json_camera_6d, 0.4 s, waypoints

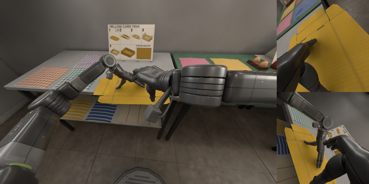R 19 -14 374, -10 35 93, -65 -73 20, 96, tips 15 -12 123, 21 106 124, 4 106 125, -13 107 122, -28 104 102. L -57 -22 623, 1 71 71, -100 7 -5, 96, tips 15 37 107, 26 -141 101, -4 -148 107, -17 -141 102, -30 -124 85. Base. Head 6 36. Camera 1265, -2 -70 -71
{"right": {"position": [0.019, -0.014, 0.374], "rotation": [-0.755, 0.586, -0.295, -0.648, -0.733, 0.204], "gripper": 0.096, "thumb": [0.015, -0.012, 0.123], "index": [0.021, 0.106, 0.124], "middle": [0.004, 0.106, 0.125], "ring": [-0.013, 0.107, 0.122], "little": [-0.028, 0.104, 0.102]}, "left": {"position": [-0.057, -0.022, 0.623], "rotation": [0.085, 0.705, -0.704, -0.996, 0.070, -0.051], "gripper": 0.096, "thumb": [0.015, 0.037, 0.107], "index": [0.026, -0.141, 0.101], "middle": [-0.004, -0.148, 0.107], "ring": [-0.017, -0.141, 0.102], "little": [-0.030, -0.124, 0.085]}, "base": [0.000, 0.000, 0.000], "head": [0.106, 0.627]}

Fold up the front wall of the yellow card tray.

{"right": {"position": [0.037, 0.043, 0.363], "rotation": [-0.905, 0.319, -0.281, -0.424, -0.713, 0.558], "gripper": 0.096, "thumb": [0.015, -0.012, 0.123], "index": [0.021, 0.106, 0.124], "middle": [0.004, 0.107, 0.126], "ring": [-0.013, 0.107, 0.122], "little": [-0.028, 0.104, 0.102]}, "left": {"position": [-0.059, -0.016, 0.628], "rotation": [0.097, 0.700, -0.707, -0.995, 0.060, -0.077], "gripper": 0.096, "thumb": [0.015, 0.036, 0.107], "index": [0.026, -0.141, 0.100], "middle": [-0.006, -0.139, 0.115], "ring": [-0.017, -0.141, 0.102], "little": [-0.030, -0.125, 0.085]}, "base": [0.000, 0.000, 0.000], "head": [0.107, 0.627]}
